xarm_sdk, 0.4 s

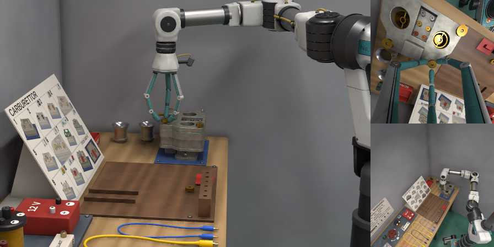R 253 -654 127, 0 0 -100, 61 80 0, 27, tips 0 -20 199, 16 9 200, -19 9 200. Base. Camera 1109 966 644, -48 -83 -28, -87 49 2
arm.set_servo_cartesian([253.3, -653.6, 127.0, 179.8, 0.1, 142.7])
arm.set_gripper_position(134)
arm.move_thumb(0.0, -20.5, 198.9)
arm.move_index(16.4, 9.4, 199.6)
arm.move_middle(-19.1, 8.9, 199.8)
base.move(0.0, 0.0, 0.0)

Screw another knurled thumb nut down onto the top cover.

arm.set_servo_cartesian([253.2, -653.6, 126.3, 180.0, 0.1, 205.1])
arm.set_gripper_position(143)
arm.move_thumb(0.0, -20.5, 199.9)
arm.move_index(18.4, 10.4, 199.7)
arm.move_middle(-19.1, 9.9, 199.8)
